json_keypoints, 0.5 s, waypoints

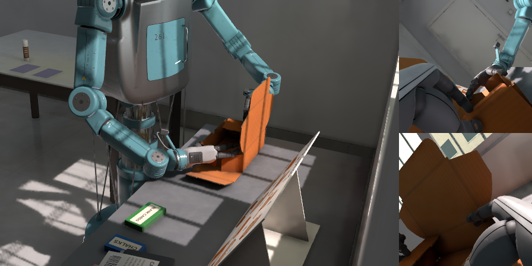R 440 -113 63, -11 98 -14, 97 14 18, 96, tips 15 -18 120, 21 108 123, 4 112 122. L 424 80 76, 14 -64 -75, -15 74 -66, 7, tips 15 -30 124, 16 -59 125, 6 -44 71. Base. Camera 1202 -1305 763, -52 74 -42, 80 59 5
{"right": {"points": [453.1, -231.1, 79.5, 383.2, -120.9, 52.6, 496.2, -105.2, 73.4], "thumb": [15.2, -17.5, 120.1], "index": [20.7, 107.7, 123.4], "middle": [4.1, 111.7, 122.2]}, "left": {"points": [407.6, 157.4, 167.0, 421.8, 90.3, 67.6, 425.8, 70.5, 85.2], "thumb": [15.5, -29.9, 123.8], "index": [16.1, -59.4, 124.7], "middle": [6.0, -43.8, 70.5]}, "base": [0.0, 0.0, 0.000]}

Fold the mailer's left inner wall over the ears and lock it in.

{"right": {"points": [453.9, -230.3, 77.1, 383.1, -120.3, 51.8, 496.7, -104.3, 69.4], "thumb": [15.4, -17.3, 120.0], "index": [21.0, 112.2, 120.4], "middle": [1.0, 111.3, 122.5]}, "left": {"points": [415.6, 127.2, 179.8, 423.2, 87.7, 66.3, 426.8, 69.8, 74.5], "thumb": [15.6, -34.7, 122.8], "index": [16.1, -54.4, 123.7], "middle": [6.0, -43.8, 67.2]}, "base": [0.1, 0.0, 0.000]}
